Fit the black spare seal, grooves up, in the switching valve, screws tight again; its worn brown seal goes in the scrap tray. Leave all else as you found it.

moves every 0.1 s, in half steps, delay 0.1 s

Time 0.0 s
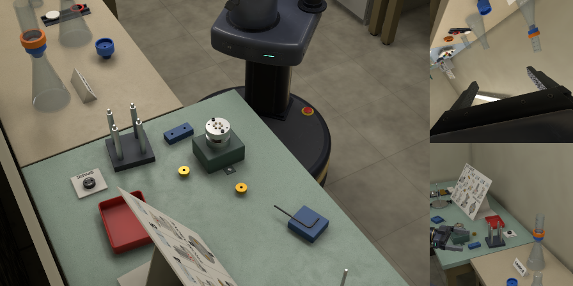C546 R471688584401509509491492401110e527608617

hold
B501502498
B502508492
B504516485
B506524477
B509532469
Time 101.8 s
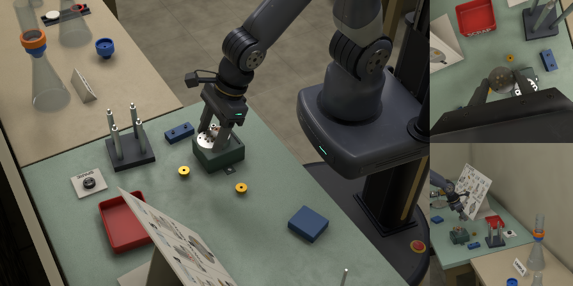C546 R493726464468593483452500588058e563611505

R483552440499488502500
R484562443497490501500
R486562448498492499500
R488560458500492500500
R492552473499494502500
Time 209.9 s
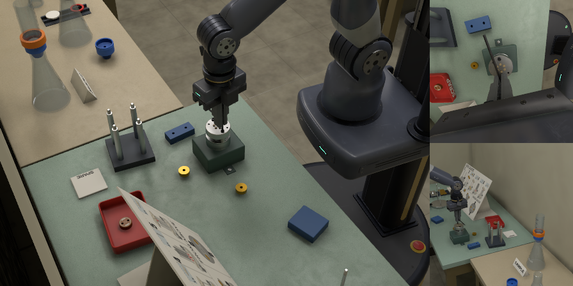C546 R502722481500600500577500564004e562611508

R497494503500448500500
R495496507500424500500
R491496511500404500500
R489496515500396500500
R488498519500394500500
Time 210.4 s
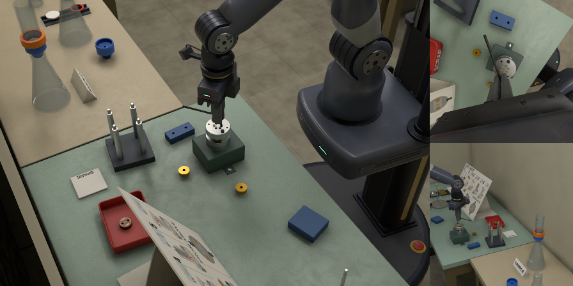C546 R500720483500600500520500598004e561611508

R489500521499392502500
R489500519499392502500
R493502516502394501500
R494502515502394501500
R498502510500412500500
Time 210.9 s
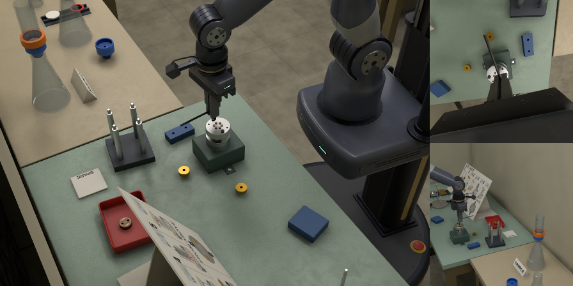C546 R497721487500600500427500568004e560611509

R502500505500434500500
R502502501500458500500
R503504499500474500500
R502508501500484500500
R502510501499488502500
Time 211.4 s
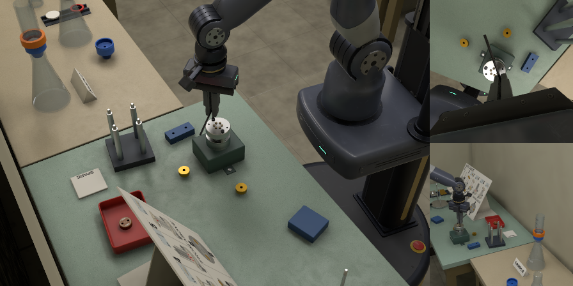C546 R497722488500600500404500527004e560612509

hold
R500502500500498500500
R500502500
hold
R500502500498504499500
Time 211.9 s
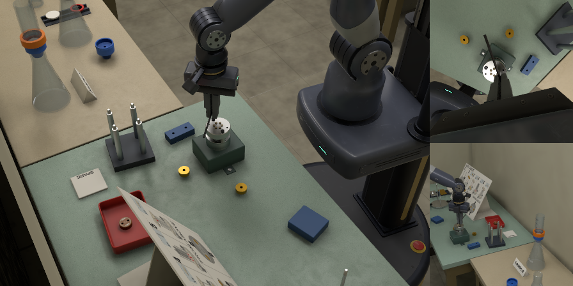C546 R497723488500600501403500523004e559612509

R499502502498522499500
R499502502500544500500
R497502503500572500500
R497500503500594500500
R496502505500604500500
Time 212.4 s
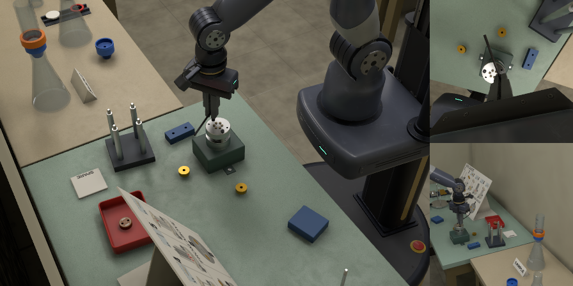C546 R497723488500600500420500560004e559612509

R498502505500604500500
R498502505498602499500
R499502506498604499500
R499502506500604500500
R502502505500604500500
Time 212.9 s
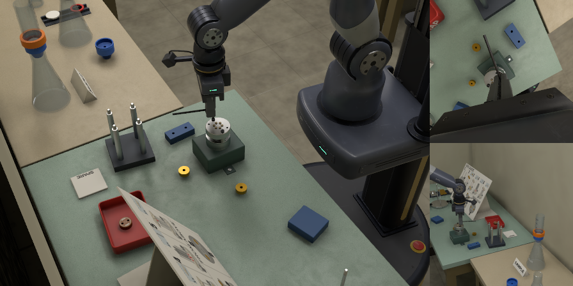C546 R496723490500600500505500600004e559612509

R502502505500604500500
R504502506498602499500
R505502504498598499500
R505502504498588499500
R503502503500574500500
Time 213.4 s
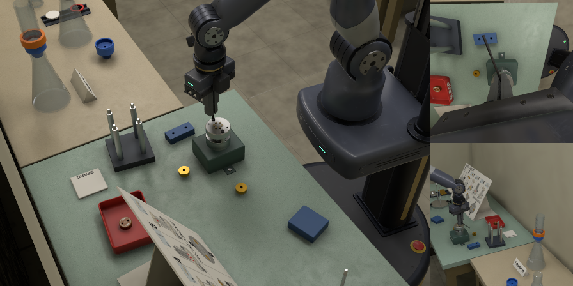C546 R497723491500600500577500563004e559612510

R504502502500560500500
R504502502500554500500
R504500502498554499500
R504500502498554499500
R504500502499554502500
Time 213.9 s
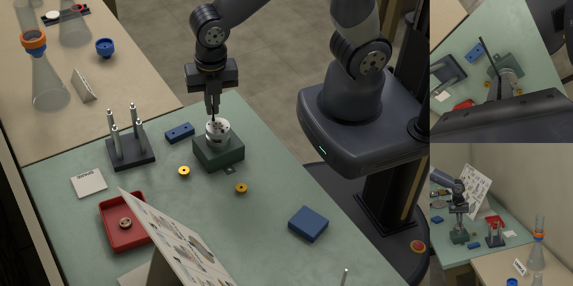C546 R497723491500600500599499511005e560612510

R504502500499554502500
R504502500500552500500
R506502501500542500500
R505502502500532500500
R505502502500518500500
